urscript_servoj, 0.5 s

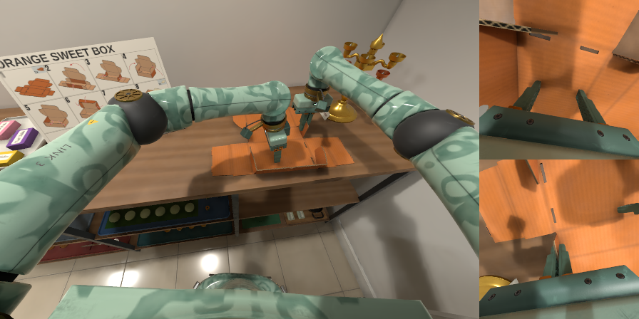R joints 91 20 -73 50 115 -119 60, 649 -219 35, -9 -2 -100, -14 99 -1, 2. L joints 96 -4 -95 63 113 -85 12, 546 -104 16, 3 -19 -98, 99 16 0, 70. Torso joints 222. Base. Head 2 54. Camera 189 4 446, 59 2 -81, 3 -100 0
servoj([1.5818, 0.3547, -1.2698, 0.8685, 2.0003, -2.0820, 1.0466]) # right
rq_move(250) # right
servoj([1.6839, -0.0779, -1.6667, 1.1077, 1.9766, -1.4921, 0.2120]) # left
rq_move(94) # left
set_torso([0.222])
set_base([0.000, 0.000, 0.0000])
set_head([0.0348, 0.9417])

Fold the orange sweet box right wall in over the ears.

servoj([1.3329, 0.7712, -1.1576, 1.7326, 1.3845, -1.5804, 1.2208]) # right
rq_move(255) # right
servoj([1.8413, -0.0539, -1.6822, 1.1003, 2.2126, -1.6451, 0.6118]) # left
rq_move(143) # left
set_torso([0.221])
set_base([0.000, 0.000, 0.0003])
set_head([0.0330, 0.9416])
